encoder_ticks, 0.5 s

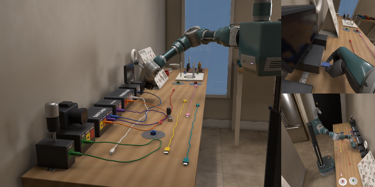R joints 92 70 -121 93 -135 83 -14, 496 -540 54, 42 -26 -87, -48 -88 3, 2, tips 11 36 123, 15 62 125, 7 45 62, -10 43 56, -22 42 51. Torso joints 740. Base. Camera 708 1235 454, -11 -97 -23, -99 12 -2
3090,2845,667,3105,509,2992,1892,2,11,36,123,15,62,125,7,45,62,-10,43,56,-22,42,51,740,0,0,2048

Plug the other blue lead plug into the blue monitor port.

3086,2830,678,3077,531,2981,1896,0,20,70,105,24,25,105,7,45,62,-10,43,56,-21,42,51,740,0,0,2048
